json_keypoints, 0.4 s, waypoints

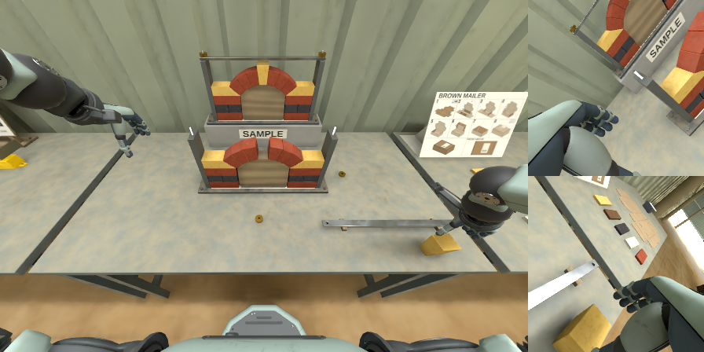R 351 -543 127, 0 1 -100, 12 -99 -1, 74, tips 13 -4 105, 18 83 106, 3 83 105, -11 83 102. L 494 319 332, 0 0 -100, -100 1 0, 74, tips 13 4 105, 18 -83 105, 3 -83 105, -10 -83 102. Base. Head 0 48. Camera 132 -1 605, 67 0 -74, 0 -100 0
{"right": {"points": [350.4, -544.2, 247.0, 345.0, -496.6, 127.3, 356.1, -590.4, 126.7], "thumb": [12.5, -4.2, 104.6], "index": [17.9, 82.8, 105.5], "middle": [3.3, 82.9, 105.4], "ring": [-10.6, 82.8, 102.4]}, "left": {"points": [494.1, 318.8, 451.9, 447.6, 319.6, 331.7, 541.4, 319.0, 332.0], "thumb": [12.6, 3.7, 104.6], "index": [17.5, -82.8, 105.5], "middle": [3.0, -82.7, 105.4], "ring": [-10.4, -83.3, 102.3]}, "base": [0.0, 0.0, 0.000], "head": [-0.001, 0.837]}

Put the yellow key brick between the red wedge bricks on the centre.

{"right": {"points": [343.9, -554.7, 230.5, 340.0, -507.8, 110.4, 347.9, -602.2, 110.6], "thumb": [12.3, -4.2, 104.6], "index": [17.8, 82.3, 105.4], "middle": [3.3, 83.0, 105.4], "ring": [-10.5, 82.5, 102.3]}, "left": {"points": [494.0, 318.6, 451.8, 447.3, 319.4, 331.7, 541.5, 318.9, 332.0], "thumb": [12.5, 3.7, 104.5], "middle": [3.0, -82.5, 105.4], "ring": [-10.4, -83.1, 102.3]}, "base": [0.0, -0.1, 0.000]}
